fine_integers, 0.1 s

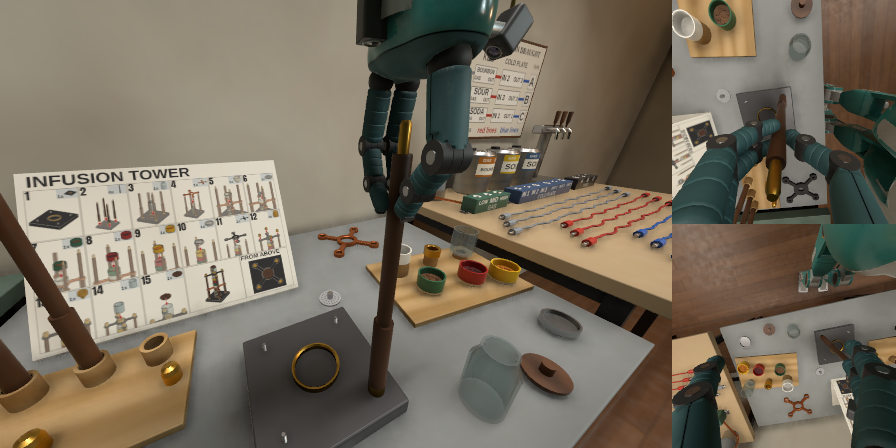R 250 -303 1164, 0 -1 -100, 0 100 -1, 126, tips 0 -75 146, 12 74 147, -12 74 147. L 351 -130 1021, 1 0 -100, -100 3 -1, 3, tips 0 8 144, 12 -12 147, -12 -11 145. Base. Head -17 23. Camera 197 -27 1075, 88 -27 -39, -29 -96 0
24985,-30251,116402,-3,-31402,82,12610,0,-7492,14557,1152,7368,14672,-1151,7368,14672,35110,-13031,102066,-21885,22442,-58,280,0,821,14430,1151,-1213,14660,-1151,-1126,14499,0,0,0,-2966,4039

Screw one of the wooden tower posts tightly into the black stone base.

24975,-30263,116415,-3,-31407,79,12610,0,-7487,14560,1151,7360,14675,-1152,7360,14675,35108,-13028,102164,-21888,22467,-62,2253,0,2190,14522,1151,-2121,14654,-1152,-2135,14647,8,2,1,-2966,4039
